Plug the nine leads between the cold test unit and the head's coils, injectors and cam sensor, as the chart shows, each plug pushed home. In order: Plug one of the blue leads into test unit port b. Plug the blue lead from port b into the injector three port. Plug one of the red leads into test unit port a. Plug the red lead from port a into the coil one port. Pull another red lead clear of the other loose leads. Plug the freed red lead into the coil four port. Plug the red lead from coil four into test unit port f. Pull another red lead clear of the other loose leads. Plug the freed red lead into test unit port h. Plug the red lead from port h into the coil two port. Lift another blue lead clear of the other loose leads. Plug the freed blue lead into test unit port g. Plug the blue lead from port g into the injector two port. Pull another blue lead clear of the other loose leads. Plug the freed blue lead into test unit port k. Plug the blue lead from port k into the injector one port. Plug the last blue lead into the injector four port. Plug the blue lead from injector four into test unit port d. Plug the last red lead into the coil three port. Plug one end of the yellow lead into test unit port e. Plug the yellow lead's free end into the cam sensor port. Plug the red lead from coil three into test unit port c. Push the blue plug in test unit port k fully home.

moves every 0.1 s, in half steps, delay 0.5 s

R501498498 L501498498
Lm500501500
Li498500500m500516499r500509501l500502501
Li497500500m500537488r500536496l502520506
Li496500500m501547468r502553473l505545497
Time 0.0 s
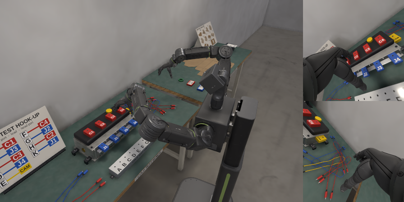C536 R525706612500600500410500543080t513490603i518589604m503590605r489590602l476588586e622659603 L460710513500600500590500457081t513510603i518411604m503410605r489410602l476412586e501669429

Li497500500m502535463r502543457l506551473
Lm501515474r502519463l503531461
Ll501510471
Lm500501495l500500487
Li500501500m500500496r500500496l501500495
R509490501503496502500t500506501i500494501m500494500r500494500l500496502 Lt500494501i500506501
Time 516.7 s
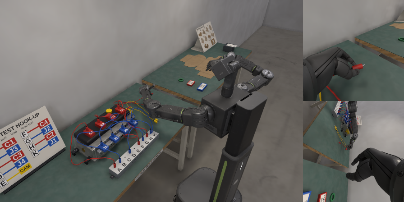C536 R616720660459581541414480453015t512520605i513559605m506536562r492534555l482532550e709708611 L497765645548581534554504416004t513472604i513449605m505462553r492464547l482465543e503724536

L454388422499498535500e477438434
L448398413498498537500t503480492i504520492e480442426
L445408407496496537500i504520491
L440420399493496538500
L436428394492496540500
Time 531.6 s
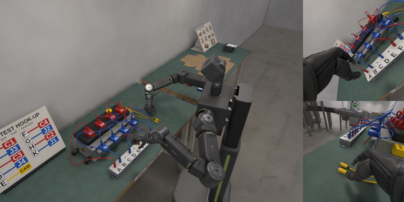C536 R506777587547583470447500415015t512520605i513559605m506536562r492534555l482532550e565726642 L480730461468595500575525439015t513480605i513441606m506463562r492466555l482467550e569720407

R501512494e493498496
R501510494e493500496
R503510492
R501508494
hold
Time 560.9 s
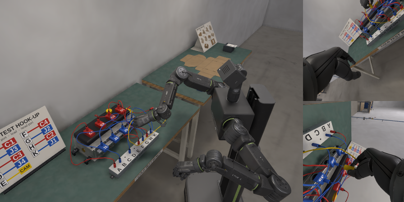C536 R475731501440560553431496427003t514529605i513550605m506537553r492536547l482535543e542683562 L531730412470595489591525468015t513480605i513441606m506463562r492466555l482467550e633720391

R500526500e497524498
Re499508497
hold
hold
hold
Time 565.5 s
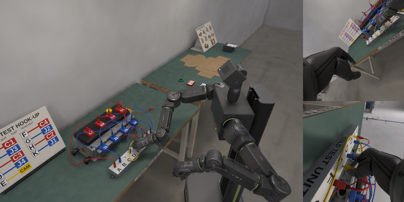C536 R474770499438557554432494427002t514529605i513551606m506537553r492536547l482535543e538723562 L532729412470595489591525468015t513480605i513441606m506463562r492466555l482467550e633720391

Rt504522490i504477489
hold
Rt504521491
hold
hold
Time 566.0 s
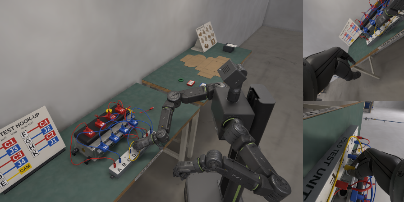C536 R474771499438558553432493427002t513529604i513550606m506537553r492536547l482535543e538724562 L532729412470595489591525468015t513480605i513441606m506463562r492466555l482467550e633720391

R501508506500500500500t505526488i504471485
R500512507499500502500t505527487i504470484
R499514509t506527487i505470484
R500514507
R499514509
R499516509498500499500
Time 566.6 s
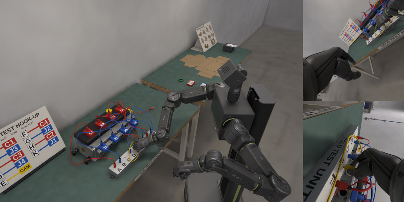C536 R474771499438558553432493427001t513530604i515551606m506537553r492536547l482535543e538724562 L532730412470595489591525468015t513480605i513441606m506463562r492466555l482467550e633720390

R499516506
hold
R501510503
R502510504
R504512505
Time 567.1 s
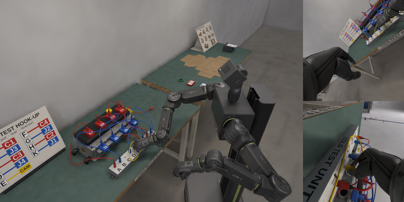C536 R474771499437557552432492427001t512531604i513551606m506537553r492536547l482535543e538725562 L532729412470595489591525468015t513480605i513441606m506463562r492466555l482467550e632720390

R503512507500500500500
hold
R502512508
hold
R500514507
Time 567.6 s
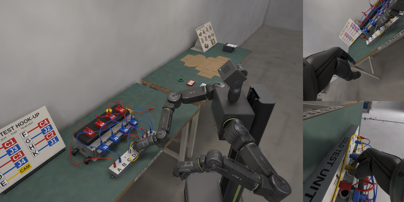C536 R474772499437557552432491427001t512531604i513551606m506537553r492536547l482535543e538725563 L532729412470595489591525468015t513480605i513441606m506463562r492466555l482467550e632720390

R501514506498502499500
hold
Rt509526487
R500512507501500498500
hold
hold
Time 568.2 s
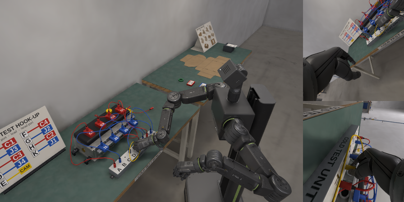C536 R474773499436557552432490427000t512531604i513551606m506537553r492536547l482535543e538725563 L532729412470595489591525468015t513480605i513441606m506463562r492466555l482467550e632720390

R500508504t505514495i503484494
R501504503t499500500i500499500
R502500501500500500500t500499500i500501500
R501496498t501498500i500501500
R503492499499500502500t501498500i500501500
R506490499t501498500i500502500
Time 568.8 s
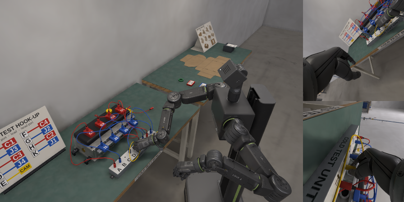C536 R474773499436557552432490427000t512531604i513552606m506537553r492536547l482535543e538726563 L532729412470595489591525468015t513480605i513441606m506463562r492466555l482467550e632720390

R514482492t501492500i500506499m500500503r500498502l500500502
R525470483i500505499m500499504r500499503l500499503
R536458476i500503499m500499506r500498505l500499505e502504489
R542450474498502499500m499499506r500500504l500499504
R551438490488504497500r500500502l500500502e492448502
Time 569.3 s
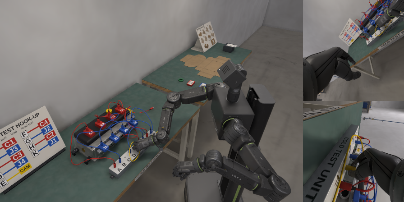C536 R474772499436557552432490427006t511528604i513554606m506537553r492536547l482535543e538725563 L531729412470595489591525468015t513480605i513441606m506463562r492466555l482467550e633720391

R558428517480508495500r500500502l500500501e485380517
R560424559475512491500m500501502l500500501e489346548
R558428593474514489500r500500502e501350578
R554434614474514489500l501500501e513374600
R549440625477512488500r500500501e527386608
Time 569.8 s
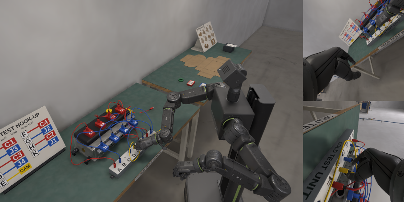C536 R481764495437558551432489428014t512520604i513559605m505536561r492535553l482533548e538723562 L531730412470595489591525468015t513480605i513441606m506463562r492466555l482467550e633720391

R546444627479512489500e540388610
R544448631479512489500l500499501e555384605
R542450632479512489500e567398608
R541452634480512490500e575428622
R539454635480512490500e582462633
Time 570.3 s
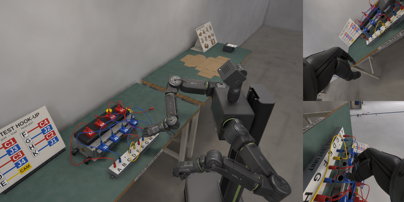C536 R492751510443570543426480435015t512520604i513559605m505537562r492534555l482533549e538696578 L531729412470595489591525468015t513480605i513441606m506463562r492466555l482467550e633720391

R538456636480512490500e590490643
R535458637482512491500e601512645
R536458635482512491500
R536460635482512491500
R535460637482512491500
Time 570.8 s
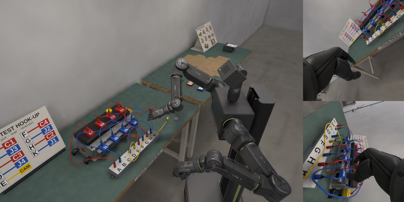C536 R501741536450579536421476444015t512520604i513559605m505537562r492534555l482532550e552678602 L532730412470595489591525468015t513480605i513441606m506463562r492466555l482467550e633720391

R535460637482512491500
R535460637482512491500
R533460636482512491500
R533460636482512491500
R533460636482512491500
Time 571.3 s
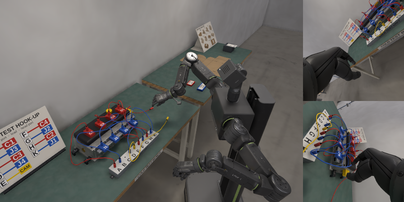C536 R508733563458586529415474454015t512520604i513559605m505537562r492534555l482532550e575683630 L531730412470595489591525468015t513480605i513441606m506463562r492466555l482467550e633720391

R535462633482514491500
R532464619482514491500
R528470600484512492500
R518478565489508495500
hold
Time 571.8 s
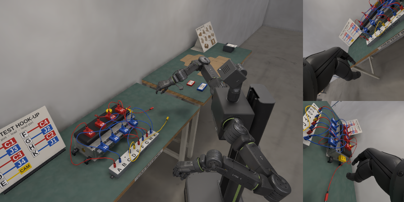C536 R514725588464591521411473463015t512520604i513559605m505537562r492534555l482532550e598697643 L532729412470595489591525468015t513480605i513441606m506463562r492466555l482467550e633720391

hold
hold
hold
hold
B499499493
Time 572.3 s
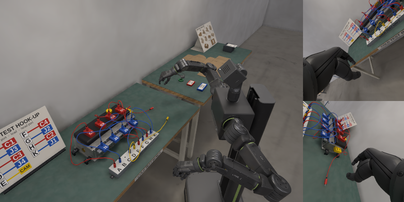C536 R520719608470594513407474473015t512520604i513559605m505537562r492534555l482532550e613711646 L532729412470595489591525468015t513480605i513441606m506463562r492466555l482467550e632720390

B497497481
R503500502 B495495467
B493493454
B491492443
B489491435
B488490428
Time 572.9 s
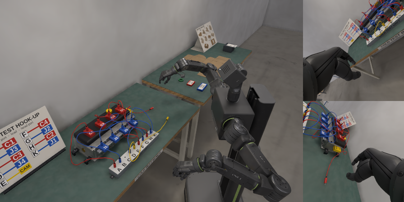C536 R521719609470595513407474474015t512520604i513559605m505537562r492534555l482532550e614712646 L531730413470595489591525467015t513480605i513441606m506463562r492466555l482467550e632720391

B488490424
B487490424
B488490426
B489490431
B490491438
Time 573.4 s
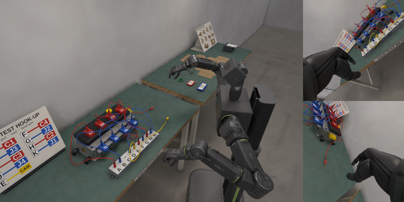C536 R543719630473595518404474491015t512520604i513559605m505537562r492534555l482532550e642712650 L518729435468595495584525452015t513480605i513441606m506463562r492466555l482467550e614720396

B491492448
B493494459
B496496472
B498498486
hold
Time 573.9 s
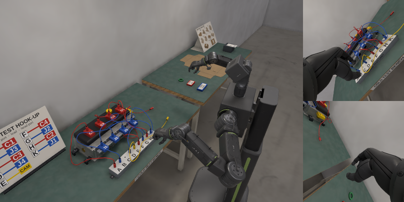C536 R585719654479595525405474517015t512520604i513559605m505537562r492534555l482532550e685712646 L508729473468595503568525431015t513480605i513441606m506463562r492466555l482467550e589720409

hold
hold
hold
hold
L506500520505496496500
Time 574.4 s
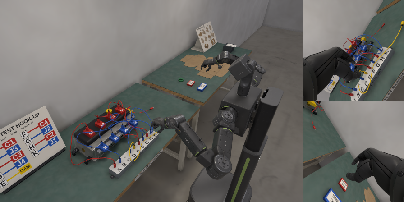C536 R607719662482595528408474530015t512520604i513559605m505537562r492534555l482532550e706712640 L507729493469595508558525422015t513480605i513441606m506463562r492466555l482467550e578720418

L512504545511494490500
L518514577517490484500
L521522598522486480500
L525530612524484477500
L527538616525484475500
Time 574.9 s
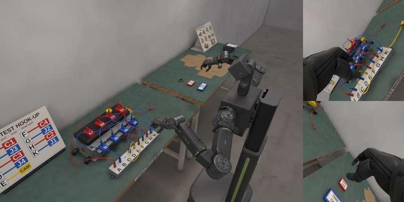C536 R607719661483595528408474530015t512520604i513559605m505537562r492534555l482532550e705712640 L507729493469595508558525423015t513480605i513441606m506463562r492466555l482467550e578720418

L529542617526484474500
L529548617526484474500
L529552617526484474500
L529554617525484475500
L528558614525484475500
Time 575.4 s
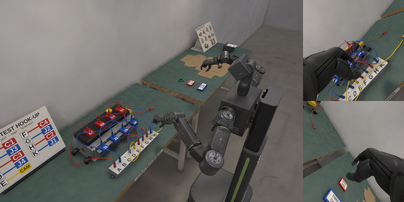C536 R607719661483595528408474530015t512520604i513559605m505537562r492534555l482532550e705712640 L511734512481596519569526432015t513480605i513441606m506463562r492466555l482467550e567715422

L527562611523484474500
L527566608523484474500e417490592
L527570608524484473500e421498597
L526574606522484472500
L525578600522484472500
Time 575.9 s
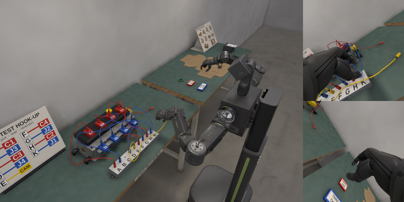C536 R607719661483595528408474530015t512520604i513559605m505537562r492534555l482532550e705712640 L517744534495595532579523444015t513480605i513441606m506463562r492466555l482467550e553710431

L524584595521482470500
L522588586521482470500
L519582568519484474500
L513572548515486479500e485550554
L507546526510490487500e492528532
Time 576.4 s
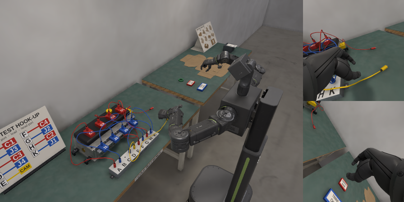C536 R607719662483595528408474530015t512520604i513559605m505537562r492534555l482532550e705712640 L522758557509588546589514456015t513480605i513441606m506463562r492466555l482467550e536709450

Le497514517
L501508503
hold
L501500498
hold
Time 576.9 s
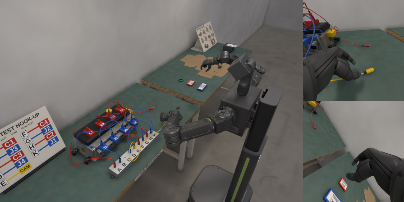C536 R607719662483595528408474530015t512520604i513559605m505537562r492534555l482532550e705712640 L527774573519579558594501467015t513480605i513441606m506463562r492466555l482467550e528719467

L504502505
L507508519
L511516535500498500500
L516526546497498501500
L516532543
L513534532
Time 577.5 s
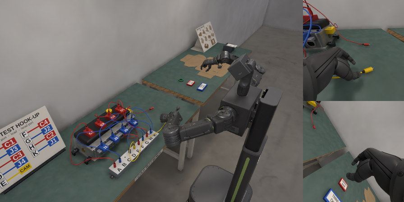C536 R607719662483595528408474530015t512520604i513559605m505537562r492534555l482532550e705712640 L527776574519578560595500469015t513480605i513441606m506463562r492466555l482467550e528721469

L509534520
L506534513
L505528508e500512519
Le500506512
hold
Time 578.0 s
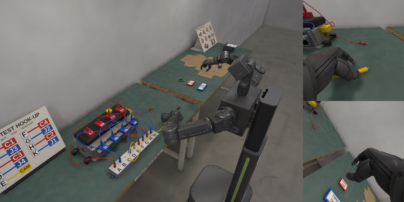C536 R607719662483595528408474530015t512520604i513559605m505537562r492534555l482532550e705712640 L529780581519579559595500470015t513480605i513441606m506463562r492466555l482467550e526725479

hold
Lt499495500i500505500
L500506500
Li500506500
Lt498495500i500506500
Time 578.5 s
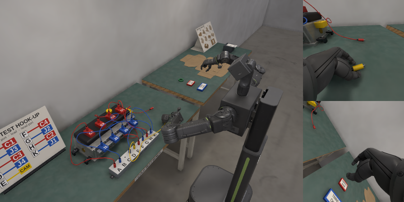C536 R607719661482594528408474530015t512520604i513559605m505537562r492534555l482532550e705712640 L530785584518579559595500470015t514480605i513441605m506463562r492466555l482467550e527728481

Lt498495500i500507500
Lt498495499i500508499
Lt498494499i500509499
Lt499497499i500505499
Lt500491497i501512496r500500499l501500499
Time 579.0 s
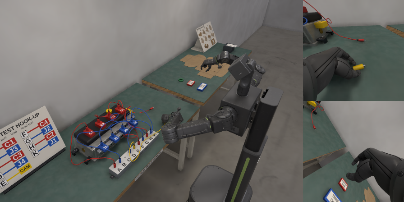C536 R607719662483595528408474530015t512520604i513559605m505537562r492534555l482532550e705712640 L530785584518579559595501470009t514475605i513444606m506463562r492466555l482467550e527728482

Lt501483494i503519492m500500497r500500497l501500498
Lt502478491i504525489
Ll501500498
Lt501478490i504523489m500500497r500500498l501500498
Lt501478491i504524489r500500498
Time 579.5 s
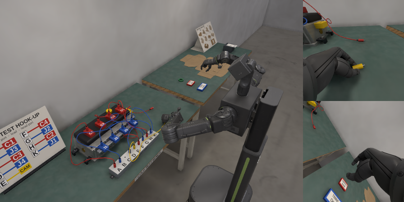C536 R607719662483595528408474530015t512520604i513559605m505537562r492534555l482532550e705712640 L530785584518579559595501470004t514472605i513448607m506463562r492466555l482467550e527728482

Lm500500497r500500498l500500498
hold
Lm500500498r500500498l500500498
hold
L502500497m500500498r500499498
